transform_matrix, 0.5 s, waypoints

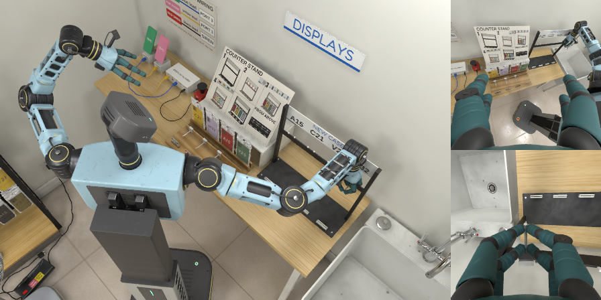R 221 -755 298, -10 -14 -99, 63 76 -17, 1, tips 19 -9 131, 19 8 131, -19 8 131, -19 -8 131. L 384 52 687, 22 -71 -67, -85 -48 23, 112, tips 19 66 131, 19 -66 131, -19 -66 131, -19 66 131. Base. Camera -526 -339 1587, 56 5 -83, 10 -100 1
right matrix: -0.768 0.633 -0.098 0.221 0.641 0.755 -0.137 -0.755 -0.013 -0.168 -0.986 0.298; gripper: 0.001; thumb: 0.019 -0.009 0.131; index: 0.019 0.008 0.131; middle: -0.019 0.008 0.131; ring: -0.019 -0.008 0.131
left matrix: 0.483 -0.848 0.217 0.384 -0.522 -0.478 -0.707 0.052 0.704 0.228 -0.673 0.687; gripper: 0.112; thumb: 0.019 0.066 0.131; index: 0.019 -0.066 0.131; middle: -0.019 -0.066 0.131; ring: -0.019 0.066 0.131
base: 0.000 0.000 0.000

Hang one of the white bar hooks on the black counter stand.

right matrix: -0.767 0.634 -0.095 0.236 0.641 0.754 -0.143 -0.768 -0.019 -0.170 -0.985 0.295; gripper: 0.000; thumb: 0.019 -0.005 0.129; index: 0.019 0.002 0.128; middle: -0.019 0.003 0.129; ring: -0.019 -0.002 0.128
left matrix: 0.482 -0.849 0.217 0.383 -0.521 -0.477 -0.708 0.053 0.704 0.229 -0.672 0.688
